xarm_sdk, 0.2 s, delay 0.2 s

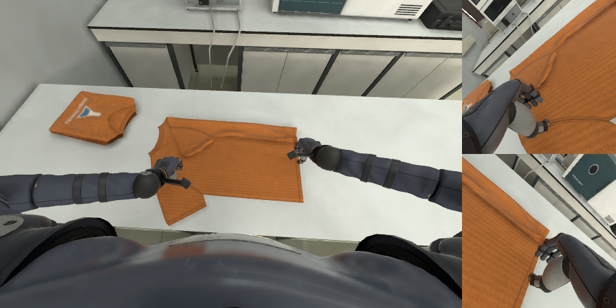R 469 -260 70, 2 0 -100, 100 -1 2, 36, tips 15 21 124, 21 72 125, 4 72 125, -12 72 122, -27 74 110. L 361 230 68, 2 0 -100, -100 0 -2, 36, tips 15 -22 124, 21 -72 125, 4 -72 125, -13 -72 122, -28 -74 109. Base. Head 3 62. Camera 114 4 725, 47 3 -88, 5 -100 0
right.set_servo_cartesian([469.4, -260.5, 70.0, 178.9, 0.0, 89.6])
right.set_gripper_position(320)
right.move_thumb(15.2, 21.2, 124.4)
right.move_index(21.0, 72.4, 125.2)
right.move_middle(4.3, 72.4, 125.4)
right.move_ring(-12.4, 72.1, 121.8)
right.move_little(-27.2, 74.3, 109.6)
left.set_servo_cartesian([360.8, 230.0, 68.3, -178.9, 0.2, -90.3])
left.set_gripper_position(315)
left.move_thumb(15.1, -21.6, 124.4)
left.move_index(21.1, -72.4, 125.1)
left.move_middle(4.0, -72.0, 125.1)
left.move_ring(-12.7, -72.4, 121.6)
left.move_little(-27.6, -74.2, 109.3)
base.move(0.0, 0.0, 0.0)
head.move(3.1, 62.0)

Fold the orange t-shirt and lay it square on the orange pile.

right.set_servo_cartesian([400.4, -258.2, 70.3, 179.9, 0.0, 89.7])
right.set_gripper_position(321)
right.move_thumb(15.2, 21.0, 124.3)
right.move_index(21.0, 72.8, 125.3)
right.move_middle(4.4, 72.4, 125.1)
right.move_ring(-12.4, 72.2, 121.7)
right.move_little(-27.1, 74.5, 109.5)
left.set_servo_cartesian([295.9, 229.8, 67.2, -179.3, 0.1, -90.3])
left.set_gripper_position(314)
left.move_thumb(15.2, -20.9, 124.2)
left.move_index(21.0, -73.2, 124.9)
left.move_middle(4.0, -72.4, 124.9)
left.move_ring(-12.6, -73.1, 122.4)
left.move_little(-27.6, -74.3, 109.3)
head.move(3.3, 61.9)
